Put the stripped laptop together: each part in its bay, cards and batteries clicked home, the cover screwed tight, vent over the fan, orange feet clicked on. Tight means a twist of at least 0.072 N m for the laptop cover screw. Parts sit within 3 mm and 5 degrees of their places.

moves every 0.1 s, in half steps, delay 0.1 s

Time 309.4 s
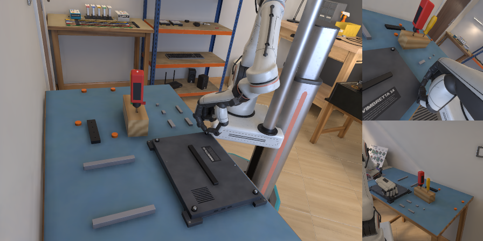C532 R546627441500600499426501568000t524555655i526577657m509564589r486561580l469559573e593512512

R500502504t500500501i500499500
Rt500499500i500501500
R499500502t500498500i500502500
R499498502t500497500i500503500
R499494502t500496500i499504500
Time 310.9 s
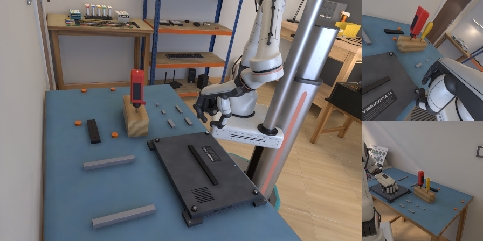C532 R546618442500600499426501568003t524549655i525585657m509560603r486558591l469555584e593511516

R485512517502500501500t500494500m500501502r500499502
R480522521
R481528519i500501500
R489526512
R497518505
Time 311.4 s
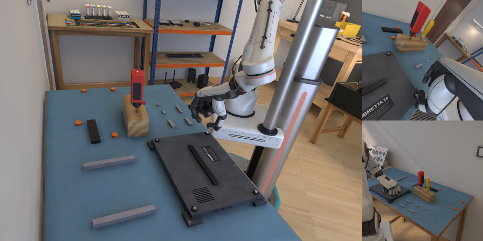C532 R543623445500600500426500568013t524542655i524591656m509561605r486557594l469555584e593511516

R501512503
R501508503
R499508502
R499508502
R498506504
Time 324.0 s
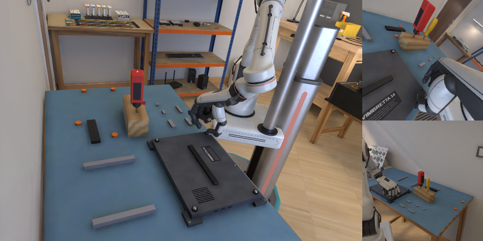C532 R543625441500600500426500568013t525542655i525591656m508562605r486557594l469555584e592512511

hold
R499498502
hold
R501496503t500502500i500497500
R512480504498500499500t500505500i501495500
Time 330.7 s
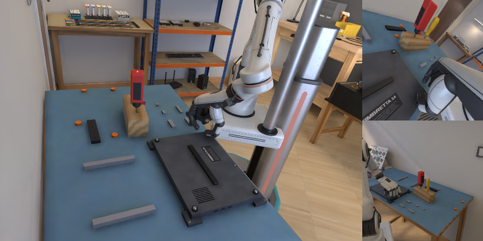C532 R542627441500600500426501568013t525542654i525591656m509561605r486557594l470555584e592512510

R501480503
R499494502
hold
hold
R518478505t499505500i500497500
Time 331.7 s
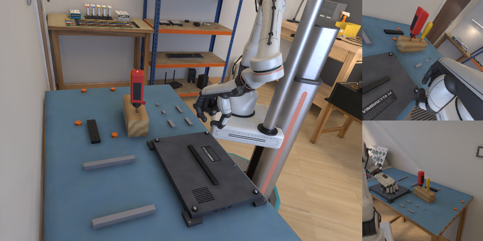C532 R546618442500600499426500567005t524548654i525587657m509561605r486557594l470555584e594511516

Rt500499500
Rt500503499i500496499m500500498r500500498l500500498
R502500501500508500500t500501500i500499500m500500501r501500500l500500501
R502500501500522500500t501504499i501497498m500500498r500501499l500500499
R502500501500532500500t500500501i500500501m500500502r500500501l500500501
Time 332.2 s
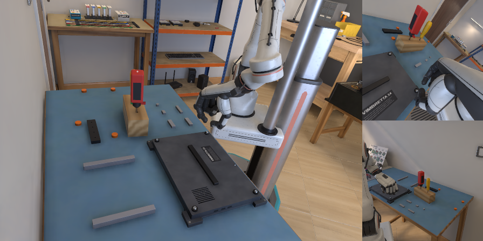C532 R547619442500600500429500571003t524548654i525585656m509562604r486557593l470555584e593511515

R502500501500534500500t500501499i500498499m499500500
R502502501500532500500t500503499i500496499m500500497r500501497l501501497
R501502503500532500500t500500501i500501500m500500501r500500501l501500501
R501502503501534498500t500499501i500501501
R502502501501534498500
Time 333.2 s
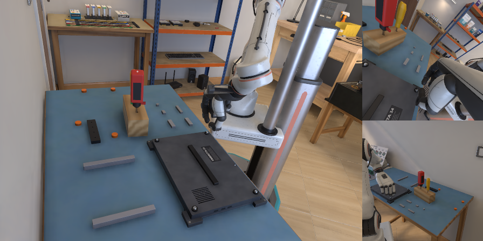C532 R547620442500600500469500595003t525549654i526584657m509561605r486557594l470555585e589514503

R500514500500502500500
R501528503500506500500
R501532503
R499526502
R499518502
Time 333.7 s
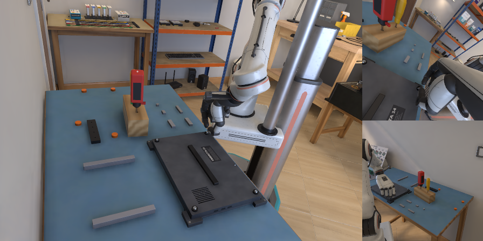C532 R547625442500600500471500596003t525549654i526584657m509561605r486557594l470555585e588515500

R501510503
R501504503
hold
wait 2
Rt500505500i500495500
hold
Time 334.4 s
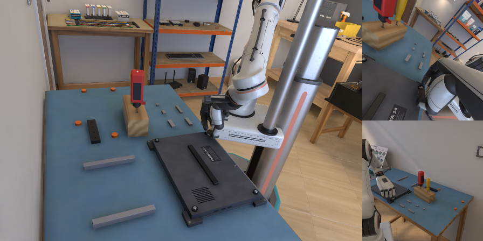C532 R547628442500600500471500596003t525549654i526584657m509561605r486557594l470555585e588515499

Rt500505500i501495500
Rt500503500i501494500
Rt500503500
Rt500503500i500495500
Rt500501499i500499499m500500499r500500499l500500499
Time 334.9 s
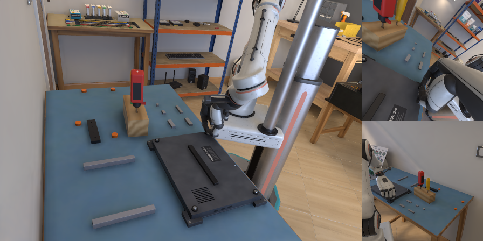C532 R547627442500600500471500596000t525554655i526578657m509561605r486557594l470555585e588515499

Rt500503497i500497497m500500496r500500496l500500497
Rm500499495l501500496
Rt501505498i501495498m500500495r500500496l501501496
Rm500500495r500500496l501501496
Rm500500495r500500496l501501496
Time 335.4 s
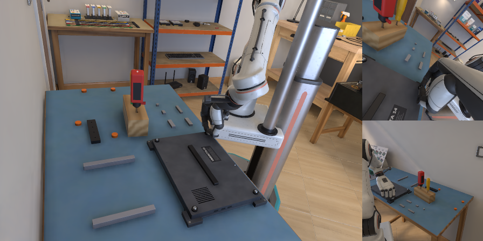C532 R547627442500600500471500596000t524554654i526577656m509561601r486557590l470556581e588515499

Rm500500496r500501496
Rm500500496r500501496l500501497
Rm500500496r500501496l500501497
Rm500500496r499501496l500501497
hold
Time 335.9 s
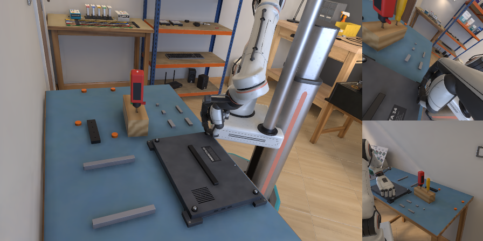C532 R547627442500600500471500596000t524554655i527577657m509561594r486558584l470558576e588515499

Rm500501497r499502498l500501498
hold
R497498501
Rm500502499r500502498l500501499
R496496500
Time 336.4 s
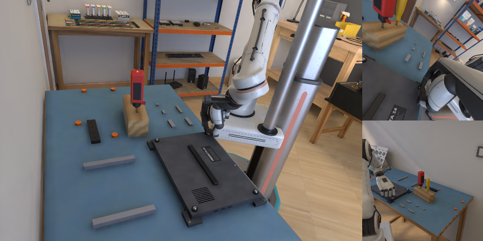C532 R547627442500600500471500596000t524554655i527577657m509562589r486559581l469559573e588515499

hold
R496496500
R496498500i500497498
R496498500t501503498i500498499m500499502r500500502l501499502
R496498500m500499505r500499503l501498503
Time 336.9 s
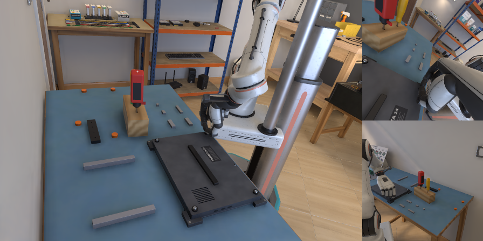C532 R546627441500600500471500596000t524555655i526577657m509564589r486561579l469560572e588515499

Rm500499506r500498504l501498504
R497500501t500501500i501498499r500499504l501499503
hold
Rt500502500i500497499r500500501
Rt500502499m500500499r500500499l500500499
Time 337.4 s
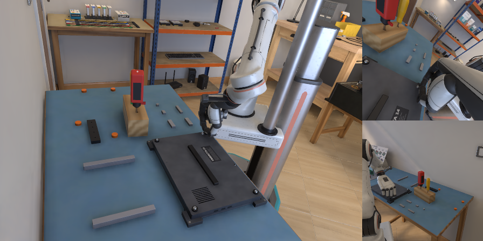C532 R545627441500600500471500596000t525556654i527575656m509563595r486559585l469558577e587515499

Rt500503499i500497499m500500498r499501497l500501498
Rt500503499i501496498m500501497r499501497l500501497
R501496503t500502499i500498498m500500499l500500499
R501490503t500498500i500503500m500500503r500498504l501498503
R499482502t500493500i499509500m499499510
R499476502t500492501i499510501m499499507r500498510l501498508
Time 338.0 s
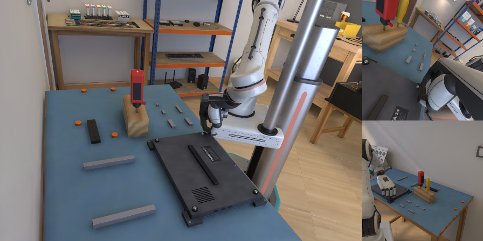C532 R546626441500600500471500596000t525557654i527575656m509563593r485559583l469558575e587515499

R499474502500502500500
R501476503m500500503r500499506l501499505
R499482502r500500503l501500503
R499488502m500500503
R500492500m500500503
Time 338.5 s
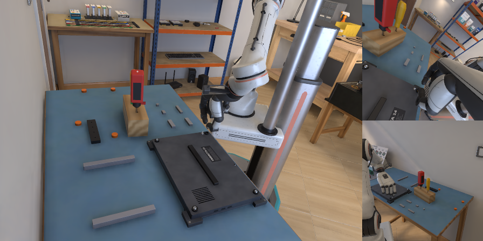C532 R545620441500600500472500596004t525549655i526585657m509562602r486557593l470555584e588514502

hold
hold
R501500503
hold
R494492499500492500500
R482476495501482503500
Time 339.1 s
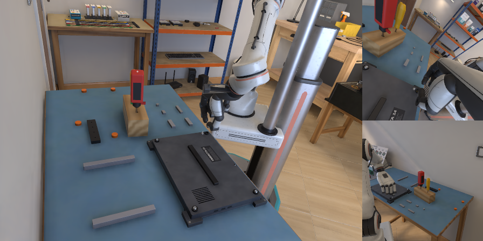C532 R546619441500600500472500596004t525548655i526585657m509562605r486557594l470555585e588514502

R474470493502468505500
R470476493501454507500
R471486492501448507500
R472488493503446508500
R472492493503446508500
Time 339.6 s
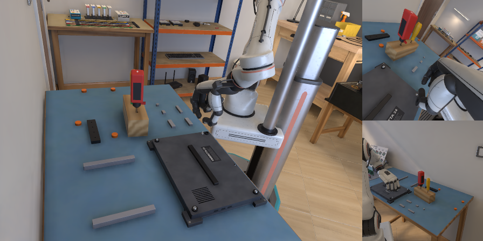C532 R539614439496600501442497582004t525548655i526585657m509562605r486557594l470555585e590513507

R471494494502446505500
R473496495501446503500
R473498495501446503500
R474500493501446503500
R474500493502446501500
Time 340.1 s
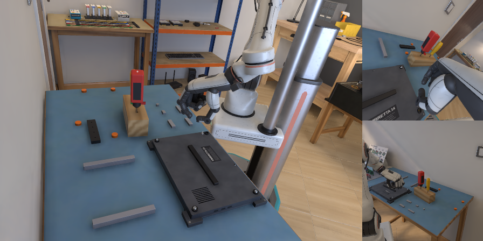C532 R531612437493600500410493543004t525548655i526585657m509562605r486557594l470555585e594511519

R473500495500446500500
R473502495500446500500
R473504495500446500500
R475504496498446499500
R475506496499446497500
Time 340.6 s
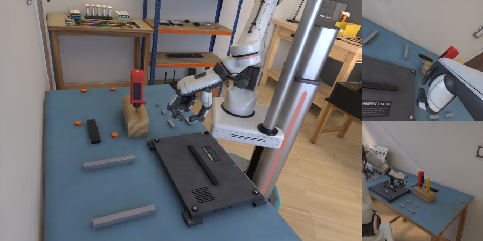C532 R524613434494600500400494493004t525548655i526585657m509562605r486557594l470555585e597510530

R473508495499448497500
R474508493499452497500
R477506497499456497500
R479506498498464499500
R481508497498470499500
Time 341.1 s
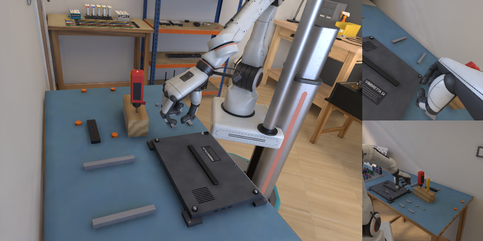C532 R518616433498600500414498448004t525548655i526585657m509562605r486557594l470555585e599511532

R483508498498472499500
R483506498498474499500
R483508498499476497500
R484510496501476498500
R482512495500478500500
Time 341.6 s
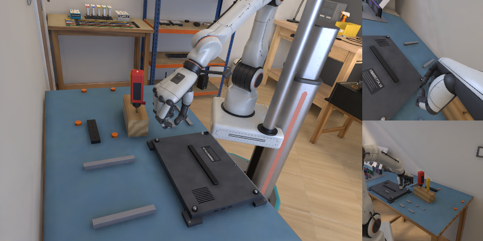C532 R513618431500600500431500428004t525548655i526585657m509562605r486557594l470555585e597510528

R478516495498484499500
R481514497498492499500
R491506500500496500500
R499500502
hold
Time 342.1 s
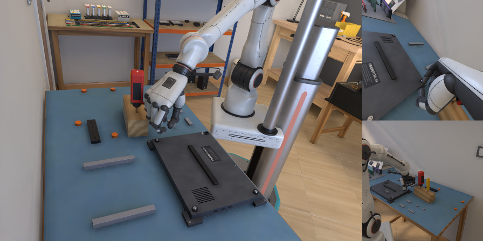C532 R509622430501600500441501419004t525548655i526585657m509562605r486557594l470555585e591511523

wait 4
R502498501
hold
R501498503
R501498503
R505498503
R522498509498496499500
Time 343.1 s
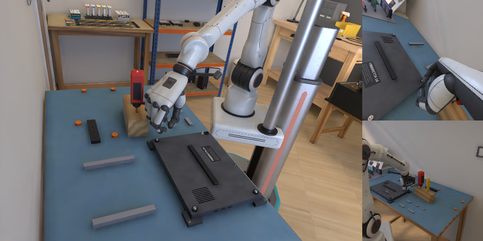C532 R509622430500600500441500419004t525548655i526585657m509562605r486557594l470555585e592511523

R540500514497490496500
R551500519495480493500
R553502518494472490500
R553500520495470488500
R548500516496470487500
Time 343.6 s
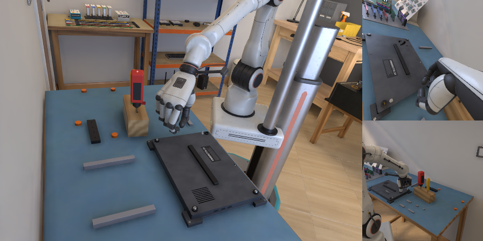C532 R521622434505600497455500411004t525549655i526585657m509562605r486557594l470555585e596510527

R546500515494468486500
R548500516494468486500
R550500517496470487500
R552500518497472487500
R547500518499480488500
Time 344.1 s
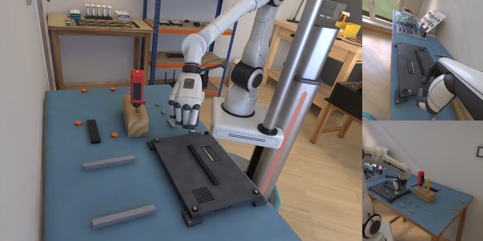C532 R535622437516599496481499402004t525549655i526585657m509562605r486557594l470555585e597510528

R542500515499488493500
R525500508
hold
hold
R499498502501500498500
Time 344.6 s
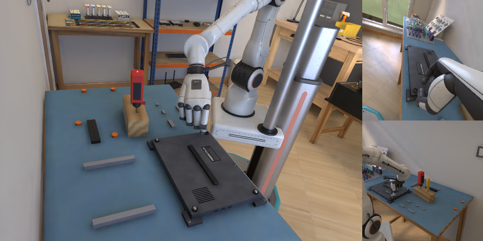C532 R542623439520598497489499401004t525549655i526585657m509562605r486557594l470555585e599511530

hold
hold
R501512503
R501524503
R501526503
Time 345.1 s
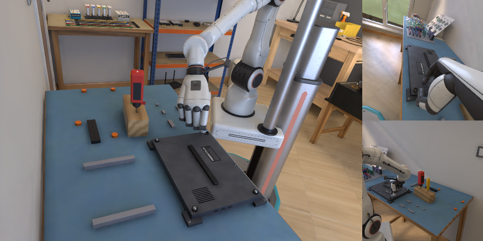C532 R542624440521598498489500401004t525549655i526585657m509562605r486557594l470555585e599510529

R499520502
R499514502
R501510503
hold
hold
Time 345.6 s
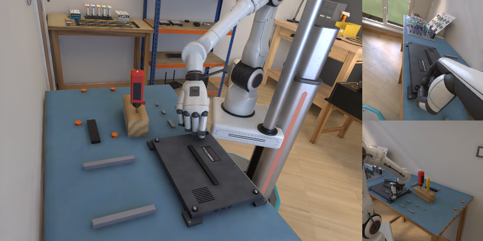C532 R542629440521598497489500401004t525549655i526585657m509562605r486557594l470555585e596510527

hold
Rt499505500i500494500
hold
Rt500500499
Rt501497500i501494500
Ri501494499
